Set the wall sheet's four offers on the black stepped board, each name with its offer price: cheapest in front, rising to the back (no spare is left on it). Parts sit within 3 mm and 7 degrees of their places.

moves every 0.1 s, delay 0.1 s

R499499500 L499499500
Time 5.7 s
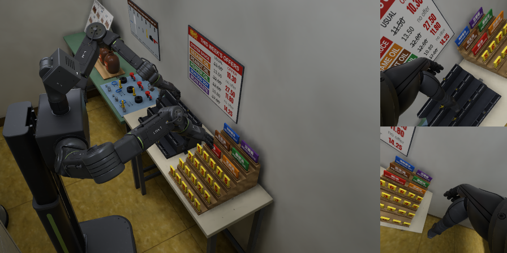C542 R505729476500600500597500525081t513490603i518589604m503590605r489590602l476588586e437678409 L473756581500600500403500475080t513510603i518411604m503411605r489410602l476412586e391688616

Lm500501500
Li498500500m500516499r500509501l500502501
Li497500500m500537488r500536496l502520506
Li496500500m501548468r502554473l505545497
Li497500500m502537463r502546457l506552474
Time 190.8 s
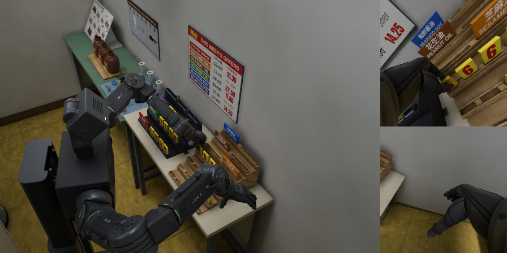C542 R537734414500600500598500518081t513490603i518589604m503590605r489590602l476588586e465683352 L512804547500600500414500449000t513470605i513453606m506463562r492466555l483467550e432729573

Lt501493498i501506498
Lt501494499m500500498r500500498l500500498
hold
L499493499
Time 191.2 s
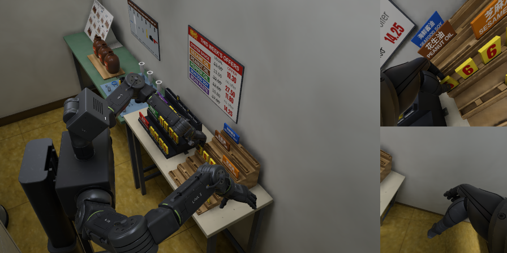C542 R537734414500600500598500518081t513490603i518589604m503590605r489590602l476588586e465683352 L512804547500600500414500449000t513470604i513453606m506463560r492466553l482467548e432729573

L498486500
L497476503501499499500
L494469508
L488466519
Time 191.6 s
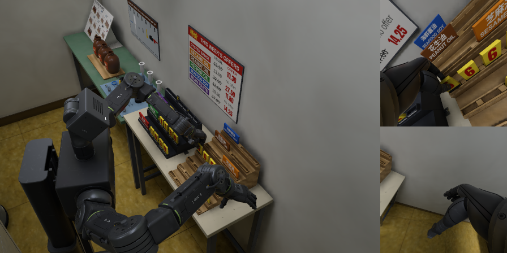C542 R537734414500600500598500518081t513490603i518589604m503590605r489590602l476588586e465683352 L511801547500600500414500449000t513470605i513453606m506463559r492466553l482467547e431728573

L482467531
L476474544500499499500
L471481552
L470488555
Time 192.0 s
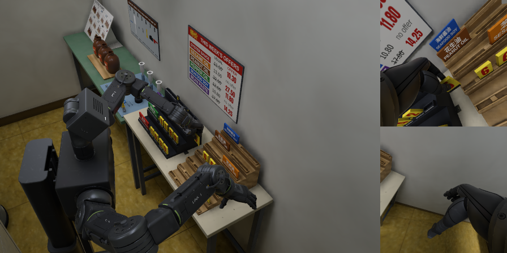C542 R537734414500600500598500518081t513490603i518589604m503590605r489590602l476588586e464683352 L507791555501600501415501448000t513470605i513453606m506463559r492466553l482467547e420727576

L470492553501499500500
L474498546
L479504537
L486508525
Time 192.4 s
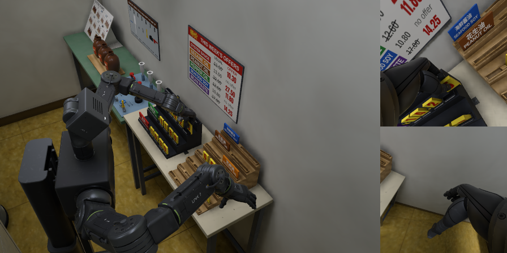C542 R537734415500600500598500518081t513490603i518589604m503590605r489590602l476588586e465683352 L498788572502600501415502447000t513470605i513453606m506463559r492466553l482467547e405730578

L491509516
L495508508
L497506504
L498504501
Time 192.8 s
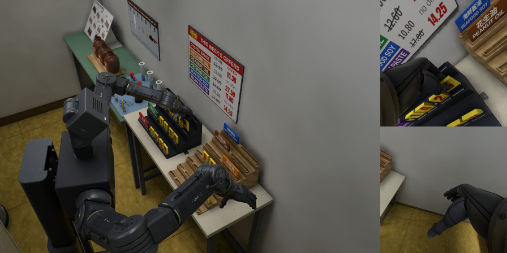C542 R537734415500600500598500518081t513490603i518589604m503590605r489590602l476588586e465683352 L495791579501600501415502447000t513470605i513453606m506463559r492466553l482467547e401731578

hold
hold
hold
hold
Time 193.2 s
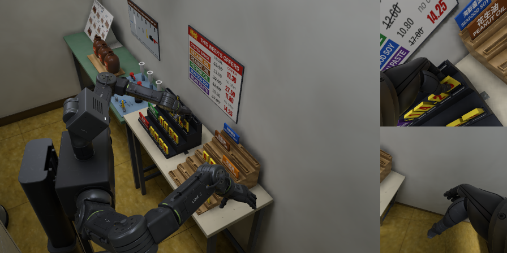C542 R537734414500600500598500518081t513490603i518589604m503590605r489590602l476588586e465683352 L494792580501600501415502447000t513470605i513453606m506463559r492466553l482467547e400731578

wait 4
L499500500499500500500
L499502500
L499504500
L499505499
L500505499
